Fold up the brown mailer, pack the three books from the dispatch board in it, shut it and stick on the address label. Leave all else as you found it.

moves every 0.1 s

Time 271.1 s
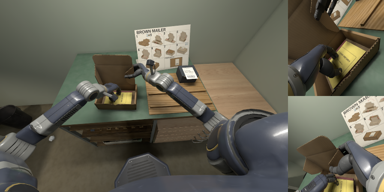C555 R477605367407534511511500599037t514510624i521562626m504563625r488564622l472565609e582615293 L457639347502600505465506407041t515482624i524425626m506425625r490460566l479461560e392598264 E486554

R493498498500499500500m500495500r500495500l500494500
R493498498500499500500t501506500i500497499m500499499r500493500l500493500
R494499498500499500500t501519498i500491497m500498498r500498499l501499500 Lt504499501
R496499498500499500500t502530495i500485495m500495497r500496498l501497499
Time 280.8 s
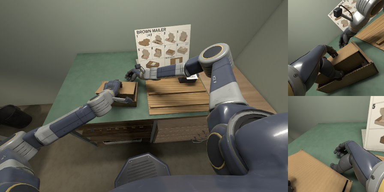C555 R471639383427567484479500598038t514521624i521574626m504575626r488575622l472577610e565560329 L464625346500593536497536407059t516492625i524418626m506417625r490460563l479461557e395600264 E486554

Rt501495500 L501511497r500499498e501507493
Rt501495500
Rt501494500 Lt501494500r500500499l500500499
Lr500500498
L500504500497500501500l500499498
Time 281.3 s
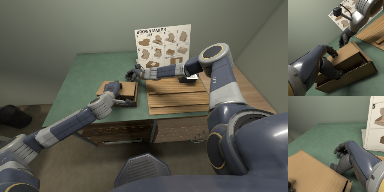C555 R471639383427567484479500598039t515521624i521574626m504575626r488575622l472577610e565560329 L464627345501592538498538408058t516491625i524418626m506417625r490459560l478460555e395601262 E486554

Rt501493501 L498501501490500501500r500499498
L496497501483500501500
L495494500480500501500r500499499l500500499
Rt501495500 L495494499480500501500t499492500e501475523
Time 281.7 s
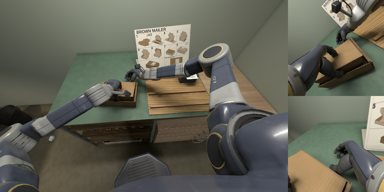C555 R471640383427567484479500598042t515517625i521574626m504575626r488575622l472577610e564560329 L463625344500599516497516401060t516492625i524418626m507416625r490458558l478459553e394595269 E486554

L496496497480500500500t499491499m499505499e503477521
R500499501 L497498495481500500500t499489499i499503499m499507499
R502497509t501498500 L499502491482500501500t500489499i499504499l501500500
R506490514t500501500 L500505488485500501500t500489499i500506499m500507499
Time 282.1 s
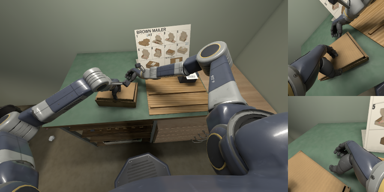C555 R471639385427567484478500598045t516514625i521574626m504575626r488575622l472577610e563559329 L462625340499599489497489401046t516482624i523421625m506421624r490458558l478459553e396587277 E486554

R514476511t499504500e499475499 L500508488490500500500t500503501i501499501m500499501r500501501l501500501
R521465503e514470495 L500511489494500500500t499509501i501495501m500495501r500502507l500502506
R526465496500501498500e519468492 L500510490496500500500i500493501m500494501
R517479495e511479494 L500505495i500495500l500501504
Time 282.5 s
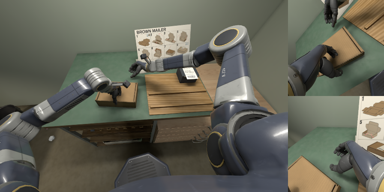C555 R480626387428568485480500598042t515518625i521574626m504575626r488575622l472577610e567546328 L462628336500598481497481402056t515488625i524416626m506418625r490460565l478461558e397588277 E486554

R496503500500500501500t500501500e494504502 L500500500500500500500r500500502l500500502
R490510502500499501500e491511504 L500500502
Re495505502 Li501500500
Li500499500
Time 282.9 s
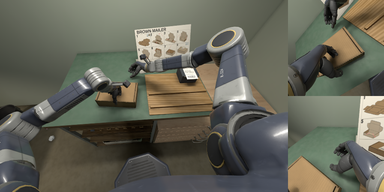C555 R478628387428567484479500598041t515519625i521574626m504575626r488575622l472577610e567548328 L462628337500598481497481402057t515489625i524417625m506417625r490460566l478461559e397588277 E486554

hold
R502498498 L500500498
R510489495501501499500 L499504496499500501500
R521477492501502498500 L498508494498500501500
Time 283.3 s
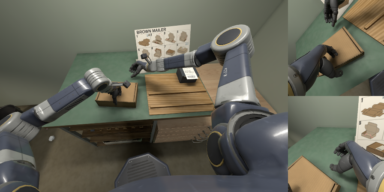C555 R481625386428568485480500598041t515519625i521574626m504575626r488575622l472577610e569546327 L462628336500598482497482402058t515489625i524416625m506417625r490460566l478461559e397588277 E486554

R532471486501502496500 L498508493i499500500
R530477485501502495500
R515489491 Li499503500
L498508497i499505501
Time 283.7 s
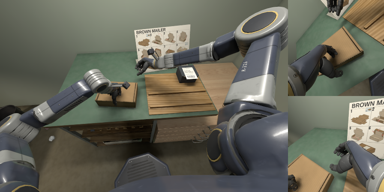C555 R491617383431572488483499598041t515519625i521574626m504575626r488575622l472577610e576535322 L462628336500598483497483402059t515489625i524413625m506417625r490460566l478461559e396589277 E486554

R499500500 Li499506501
Li499506501
Li499506501
Rt500497500i500504500m500502500r500500499
Rt500489501i500513501m500509501r500490496l501496499 Li499507500
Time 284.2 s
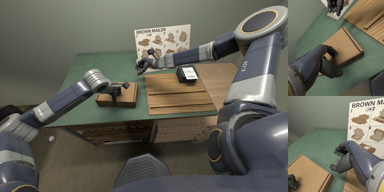C555 R491617382431572488482500598041t515519625i521575626m504575626r488575622l472577610e576534321 L462628336500599483497483402059t515490625i524414625m506417625r490460566l478461559e396589276 E486554

Rt500478500i502524500m501520501r501472479l504476491
R499500499t500477499i502524499m502526500r502468460l507463473 Li498508500
Rt500480497i502515498m502522498r501479455l505470457
Rt500489498i501508498m501512498r501494470l502487464 Li498508500
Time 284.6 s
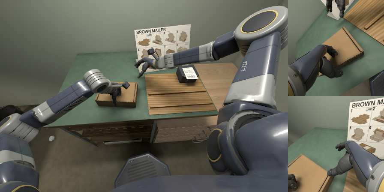C555 R491617382431572488482500598089t515496625i523601626m505598627r489543590l478544591e576534321 L462628336500599483497483402058t515490625i524415625m506417625r490460566l478461559e396589276 E486554

Rr501499488l500498481 Li498509500
hold
Rr500500498l501500498
Rt500503501i500496501m500496500r500500496l500501496 L498506496t500498499i499508500m500503500
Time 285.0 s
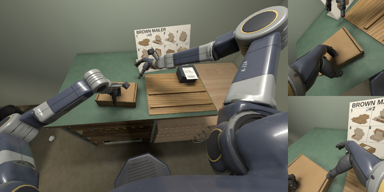C555 R491617382431572488482500598096t515488623i524606624m506606625r490540569l479538563e576534321 L462629336500598483497483402056t515490625i523419625m506417625r490460566l478461559e396589276 E486554

Rt500511501i500488501m500487500l500501497 L498490497497501501500t500490499i501510500m500512500
Rt500511501i500487500m500487500 L497473499498503500500t500489500i501505500
Rt500512500i500489500m500487500 L493472504502509499500t500490500i501504500m500505500
Rt500511500i500488500m500487500 L489486506505514498500t500497500i500503500m500503500e489494490
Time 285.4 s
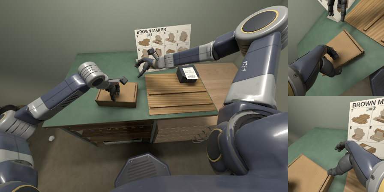C555 R491617382431572488482500598076t515500624i524591625m506592625r490540566l479539560e577534321 L460621336499598482491482402036t515479624i524427625m506428625r490460566l478461559e395585276 E486554

Rt500512500i500487500m500488500 L487495507506517498500t500501500i500500501m500499500
Rt500513500i500488500m500488500 L486498508506518498500t501495499i500502500m500504500r500500499l501500499
Rt500511500i500488500m500488500 L485498509506518498500t500498500i500501500m500502500r499500500l501500500
Rt500510500i500488500m500488500 L484498508505518498500t501494499i500504499m500503499
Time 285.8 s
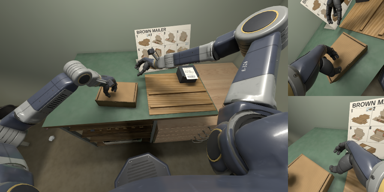C555 R491617382431572488482500598049t515513624i524578625m506578625r490540566l479539560e577534321 L455620340498599490468490406032t515476624i524429626m506430625r490460565l479461559e390586269 E486554

Rt500509500i500495500m500495500 L482497509504518498500t500501500i500501500m500500501r500500501
Rt500509500i500495500m500495500 L480497510503518498500
Rt500504499i500496499m500497499l500500499 L477498511502519498500m500499501
Rt500501500i500497500m500498500l501500500 L476498512501519499500t500501501i500499500
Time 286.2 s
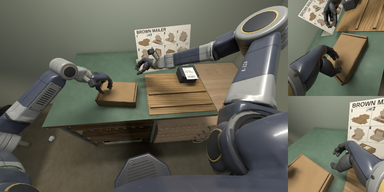C555 R491617382431572488482500598027t515525624i524567625m506568625r490540566l479539560e577534321 L446619346499600496440496420031t515476624i524431625m506430626r490460566l479461559e388587265 E486554

Rt501506499i499497500m500498500 L475497512500519499500e500492506
Rt501516496i499493498m500494498r500500497l500501498 L475497512500519499500
Rt500501500i500499500m500499500r499500500l499500500 L474497512501519500500
Ri501503501m500502501r500500501l500500501 L474498512500519500500
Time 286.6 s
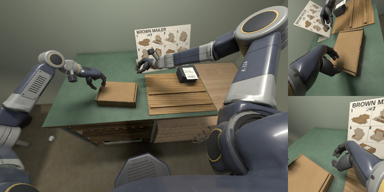C555 R491617382431572488482500598013t516535622i523562624m506564624r490540564l479540558e577534321 L434618351499600496420497440031t515477625i524430625m506430626r490460566l479461559e388584269 E486554

Rl500500501 L474497512500519500500
L476498511500518500500
Ri500501500 L485498507500512500500
hold
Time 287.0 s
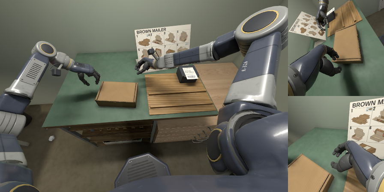C555 R491617382431572488482500598025t515527624i524566626m506567625r490540566l478539559e577534321 L425617356499600496408498462031t515476625i524430625m506430626r490460566l479461559e392579276 E486554

hold
hold
hold
hold
hold
